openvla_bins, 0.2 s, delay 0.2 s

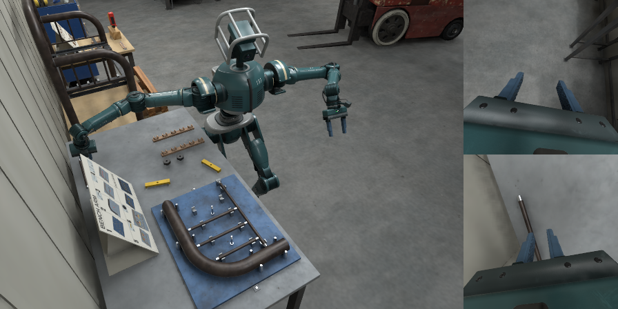R -714 29 1533, -19 61 77, 90 -22 39, 25. L 523 -108 1535, 19 97 16, -94 23 -26, 68. Base. Camera 1100, -1 -75 -67

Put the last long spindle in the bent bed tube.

128 128 128 128 128 128 58 128 128 128 128 128 128 156 123 126 131
